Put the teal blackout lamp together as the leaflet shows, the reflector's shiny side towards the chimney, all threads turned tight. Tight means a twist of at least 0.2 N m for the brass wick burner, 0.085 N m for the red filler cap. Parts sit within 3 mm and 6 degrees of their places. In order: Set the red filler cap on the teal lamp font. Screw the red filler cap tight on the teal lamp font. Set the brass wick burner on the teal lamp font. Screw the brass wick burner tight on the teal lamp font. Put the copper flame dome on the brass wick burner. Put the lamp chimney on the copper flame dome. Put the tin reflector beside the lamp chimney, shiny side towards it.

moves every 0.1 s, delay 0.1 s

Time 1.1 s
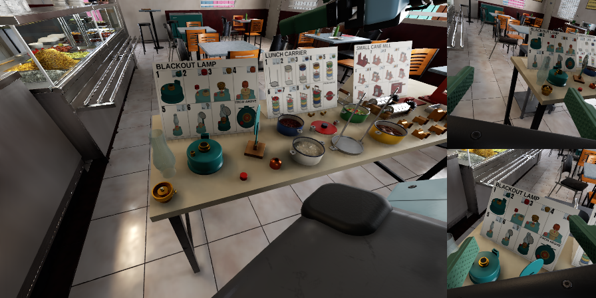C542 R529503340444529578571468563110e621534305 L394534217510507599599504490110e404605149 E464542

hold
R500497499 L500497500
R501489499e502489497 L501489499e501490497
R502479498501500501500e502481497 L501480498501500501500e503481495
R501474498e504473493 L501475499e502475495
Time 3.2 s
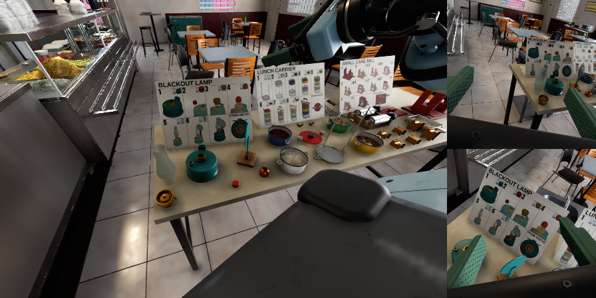C542 R525518354449541576562456565089e617538310 L389537224510506599599504490110e402606153 E464542

R503566509495490470500
R502565501494487471488
R499563494493484473500e501499499
R497556491493484478500e508468489
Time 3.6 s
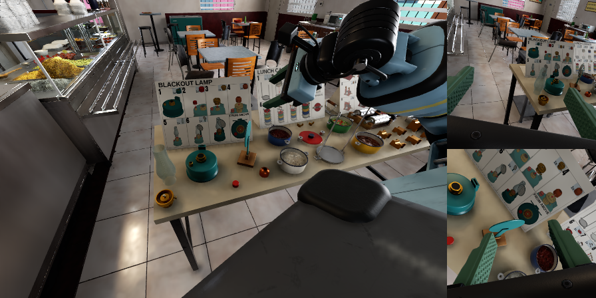C542 R526546358462565565529441576063e614548315 L389537224510506599599504490110e402606153 E464542

R496551490493485481489e507439485
R492548488491485483500e493428492
R488546486490484485500e477431501
R486546487489484486500e463437509
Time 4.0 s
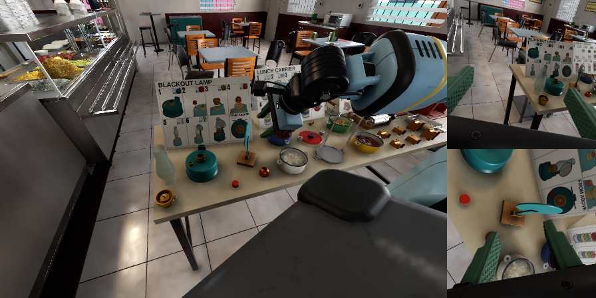C542 R523572354472584546488449585053e614527311 L389537224510506599599504490110e402606153 E464542

R484544489487484487500e454455518
R482543489486485487500e451474526
R481545491486486487497
R479545493485487487500
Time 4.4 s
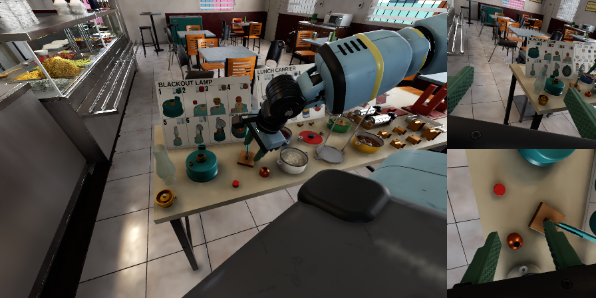C542 R516592348484596523459472587053e595506318 L389537224510506599599504490110e402606153 E464542

R480545494486489488500
R482541497488491490500
R487533499492494494500e468521519
R493525499496497497500e486521513
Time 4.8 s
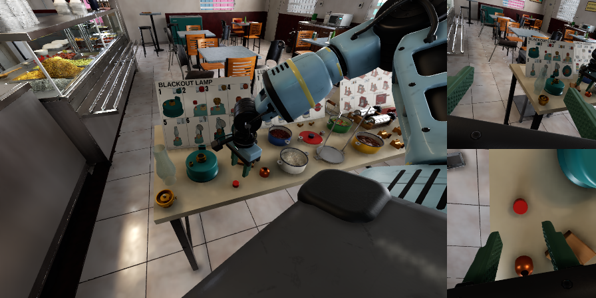C542 R508609347497600504444495583050e571509331 L389537224510507599599504490110e402606153 E464542

R498515499499499499500e497514507
R500506500e501508503
Re501501500
hold
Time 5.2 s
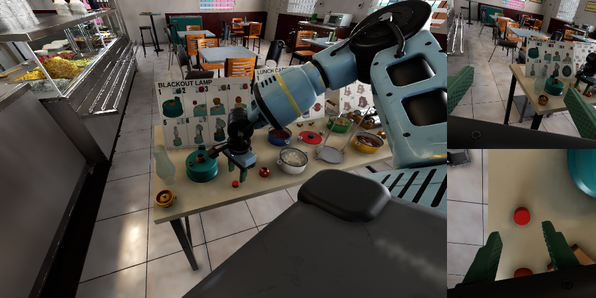C542 R506617346500600500441500581050e567516335 L389537224510506599599504490110e402606153 E464542

hold
R499508500
R498516501
R498520501e496517507
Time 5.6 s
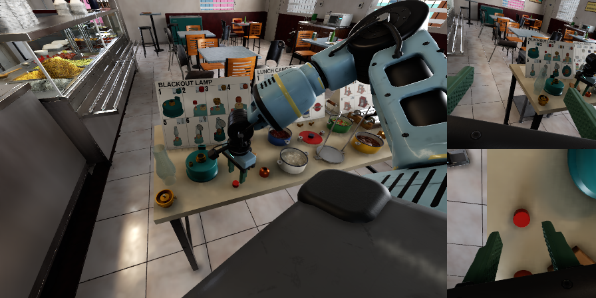C542 R506619346500600500441500581050e566516336 L389537224510506599599504490110e402606153 E464542

R499520500e500521507 L500500500
R500517500
R501514499
R499508500
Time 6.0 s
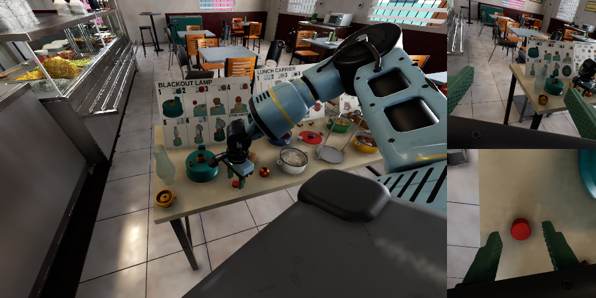C542 R505627346500600500441500581050e564523338 L389538224510507599599503490110e402607153 E464542

R500507500500500500460
R500503501500500500460
R500501500500500500460
R500500500500500500470
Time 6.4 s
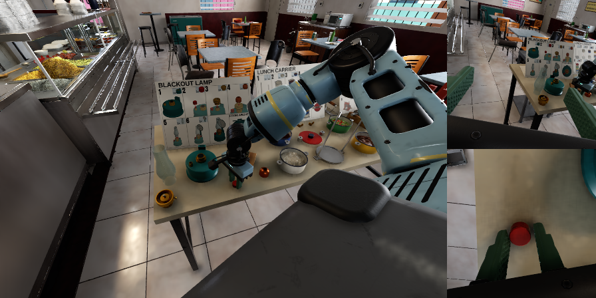C542 R505630347500600500441500581025e563524339 L389537224510506599599504490110e402606153 E464542

hold
R500500500
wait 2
R500490500
R500481500
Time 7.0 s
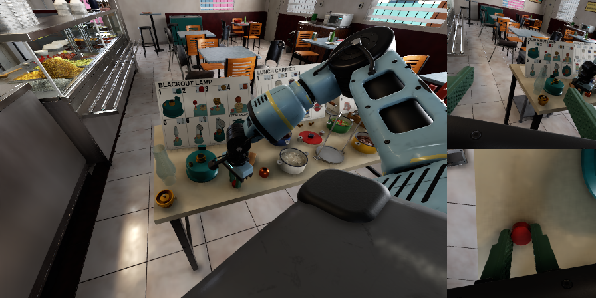C542 R505629347500600500441500581024e563524339 L389537224510506599599504490110e402606153 E464542

R499479500
R500483500
R500491500
hold
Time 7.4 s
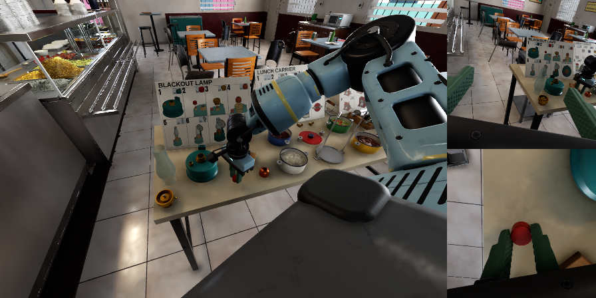C542 R505621347500600500441500581024e566520337 L389537224510506599599504490110e402606153 E464542

R500500500
hold
R502499500
R510493499
R519484497
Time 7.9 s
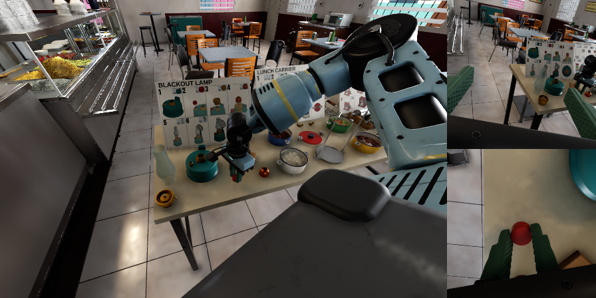C542 R506621347500600500441500581024e567520337 L389537224510506599599504490110e402606153 E464542

R530475495
R538469494e554499480
R541467494e561506475
R542467494e558513472
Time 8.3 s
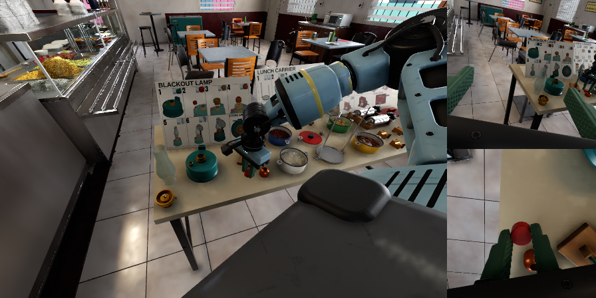C542 R518611345500600501441499581024e584518331 L389537224510506599599504490110e402606153 E464542

R540468494e554521471
R535472495499500499500e546532474
R527479496e533532480
R518487497
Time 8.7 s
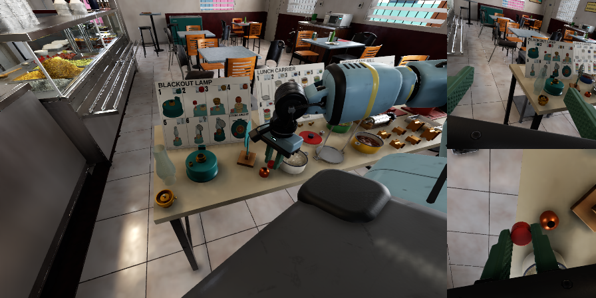C542 R535597342499600500441499581024e608528318 L389537224510506599599504490110e402606153 E464542

R509493499
hold
hold
hold
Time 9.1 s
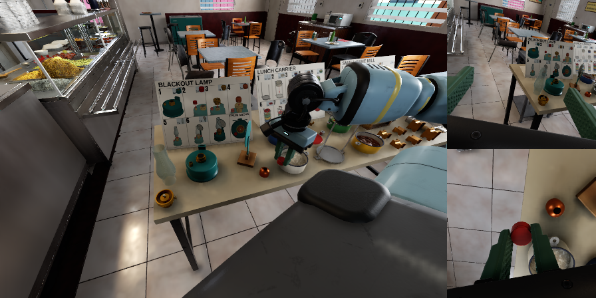C542 R540593341500600500441500581024e613535315 L389537224510506599599504490110e402606153 E464542

R495502502503500508500
R490505504506500516500e514576486
R486510505505500521500e508590480
R483512505504500524500e501581474
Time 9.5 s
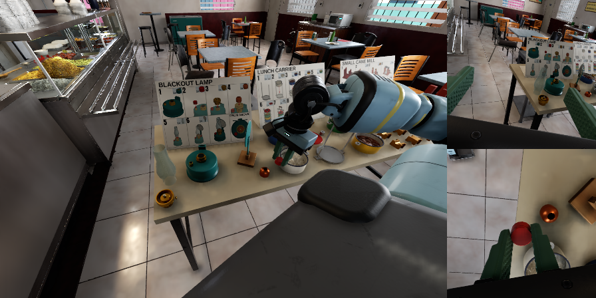C542 R538594342488599504442490580024e616551312 L389537224510506599599504490110e402606153 E464542

R477513504502500525500
R471511503501500524500
R460509503498500520500
R450505503495499514500e483506518
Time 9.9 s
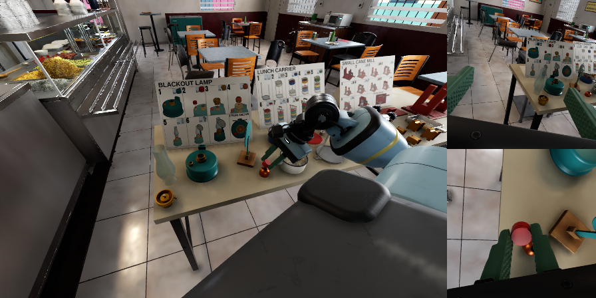C542 R528599344454588507449467580024e615579302 L389537224510506599599504490110e402606153 E464542

R454500503496498506500
R465497503497499499500
R472496503498500496500e475495528
R473496503498500495500e469503526
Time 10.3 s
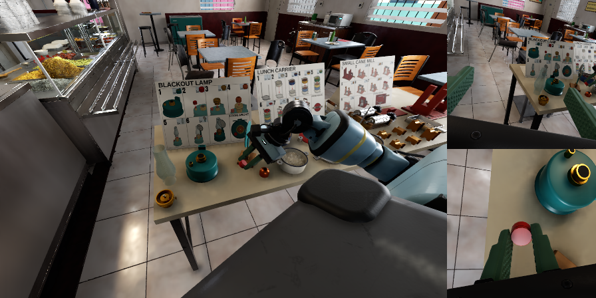C542 R510600346445583502452466581024e606580312 L389537224510507599599504490110e402606153 E464542

R471496504498500493500
R468496506499500490500
R466495506500500488500
R460496508500500485500
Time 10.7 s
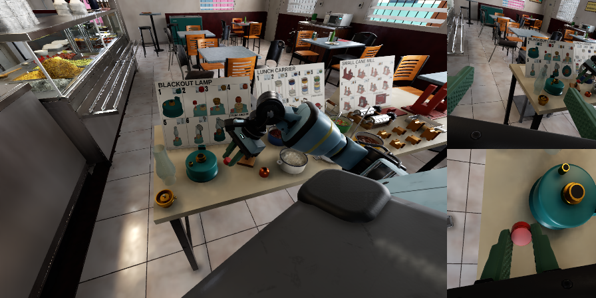C542 R497598348454589499449474582024e588583324 L389537224510506599599504490110e402606153 E464542

R453497511500500480500
R449501513501500479500e419479523
R450506514502500479500e429467517
R460509513502500483500e445465510
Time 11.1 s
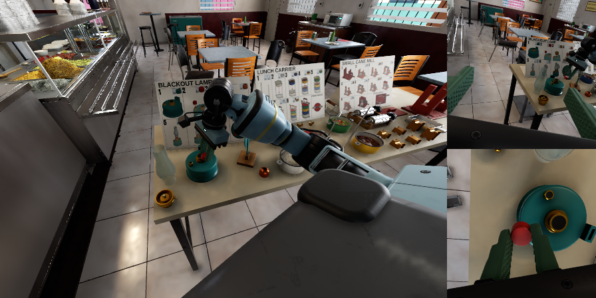C542 R480597352476597498444488582024e555579336 L389537224510507599599504490110e402606153 E464542

R471511511502500488500e461471504
R484514508502500494500e479482502
R494516504501500498500e494494500
R499512501
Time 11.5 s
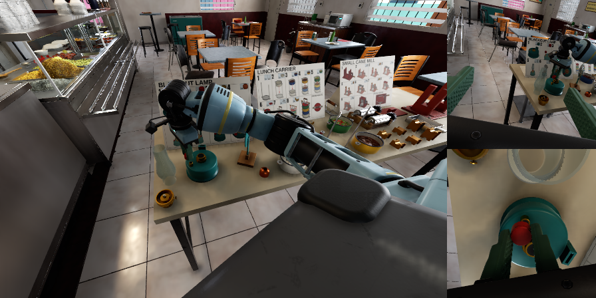C542 R464602357500600500443500582024e537566339 L389537224510506599599504490110e402606153 E464542

hold
hold
hold
R503502503
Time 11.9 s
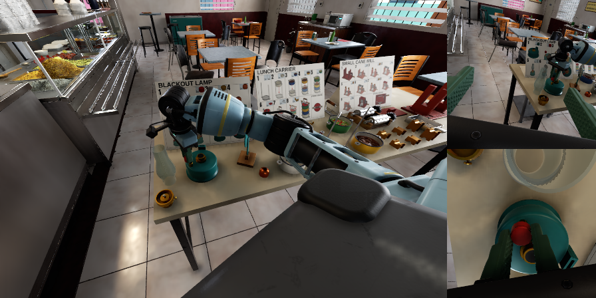C542 R464606358500600500443500582024e537567339 L389537224510506599599504490110e402606153 E464542

R505505505
R504508503
R501510501
R500509500
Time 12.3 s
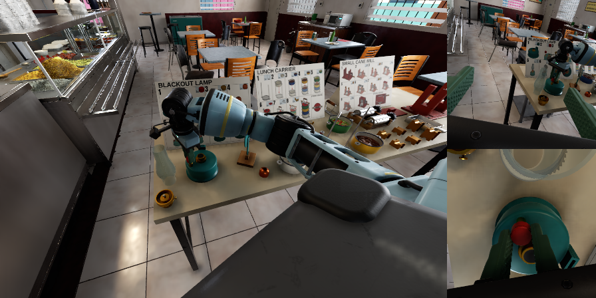C542 R465608359500600500443500582024e538567339 L389537224510506599599504490110e402606153 E464542

R500507500500499500500
R500504500500492500500
R500502500500485500500
R500502500500483500500
